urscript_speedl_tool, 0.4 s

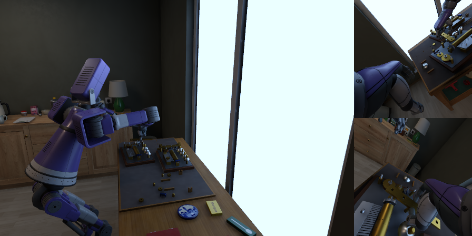R -277 628 1619, 0 100 0, -10 0 100, 8, tips 19 30 107, 18 62 108, 6 44 63, -10 42 56. L -575 544 1828, 0 100 0, -97 0 -26, 70, tips 15 -4 124, 24 -89 125, 7 -89 125, -10 -40 66. Base. Camera 748, 0 27 96, 100 0 0

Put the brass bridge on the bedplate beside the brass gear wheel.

speedl(in_tool([0.131, 0.149, 0.030, 0.01, 0.01, -0.52]), a=5) # right
rq_move(255) # right
set_thumb([-0.003, 0.000, 0.002]) # right
set_index([0.000, 0.000, 0.000]) # right
set_middle([0.000, 0.002, 0.000]) # right
set_ring([0.000, 0.004, -0.001]) # right
speedl(in_tool([0.000, 0.000, 0.000, 0.00, 0.00, 0.00]), a=5) # left
rq_move(69) # left
set_thumb([0.000, 0.000, 0.000]) # left
set_index([0.000, 0.000, 0.000]) # left
set_middle([0.000, 0.000, 0.000]) # left
set_ring([0.000, 0.000, 0.000]) # left
set_base([0.000, 0.000, 0.000])
